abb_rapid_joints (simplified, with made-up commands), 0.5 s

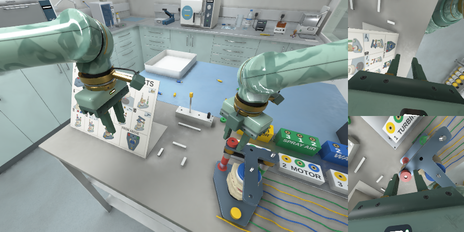R joints 130 36 -128 116 132 -77 145, 415 -176 168, -1 0 -100, -84 -54 1, 39. L joints 111 40 -93 111 141 -113 -4, 425 157 230, 0 0 -100, -93 36 0, 32. Torso joints 371. Base. Head 0 42. Camera 138 0 515, 74 0 -67, 0 -100 0
T_ROB_R: MoveAbsJ [130.2,36.2,-128.1,115.8,132.1,-77.1,144.5], v10, fine, tool0;
T_ROB_R: g_MoveTo 39.2;
T_ROB_L: MoveAbsJ [111.2,39.8,-93.1,110.6,140.9,-112.9,-3.5], v10, fine, tool0;
T_ROB_L: g_MoveTo 32.0;
Set_torso [371.2];
Set_base [0.0,0.0,0.0];
Set_head [0.0,42.0];

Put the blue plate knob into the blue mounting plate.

T_ROB_R: MoveAbsJ [130.3,39.6,-126.4,113.2,133.2,-80.4,136.1], v30, fine, tool0;
T_ROB_L: MoveAbsJ [111.2,39.6,-93.1,110.4,140.9,-112.9,-3.5], v10, fine, tool0;
Set_base [-0.1,0.0,0.0];
Set_head [0.1,42.1];
